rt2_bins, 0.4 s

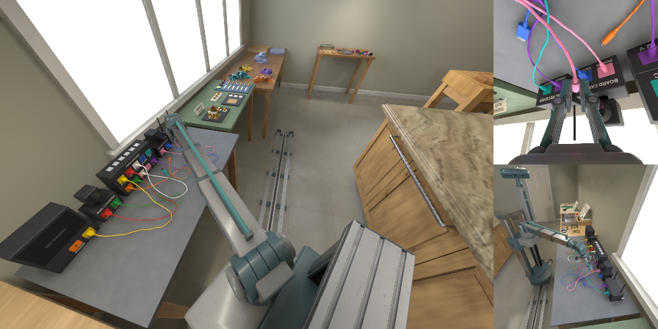R 923 -233 132, 50 -4 -87, 8 100 -1, 12. Base. Camera 7 109 805, 45 -52 -73, -76 -65 0

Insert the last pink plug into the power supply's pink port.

0 109 190 104 129 127 184 255 128 128 128
